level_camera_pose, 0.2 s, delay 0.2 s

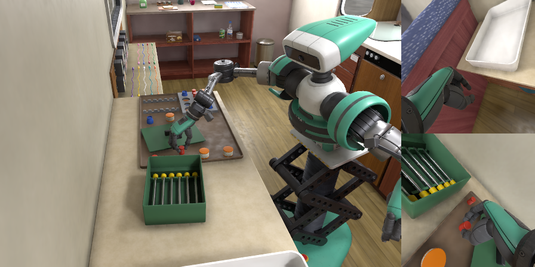R -78 731 1033, 0 100 -1, -94 0 -35, 16, tips 15 30 124, 24 60 126, 6 61 125, -10 40 63, -21 39 57. L 424 575 476, 0 100 0, 52 0 86, 4, tips 15 -33 124, 16 -61 125, 6 -43 74, -10 -40 66, -21 -39 60. Base. Camera 779, 0 54 84, 100 0 0
R481683508500600499406500465016t500500500i500500500m500500500r500500500l500500500 L606644369500600500552500586004t500500500i500500500m500500500r500500500l500500500 B500500500

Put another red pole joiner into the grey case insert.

R484678530500600499406500465001t502511497i499493498m500495498r500500495l500500496 Lt500499500
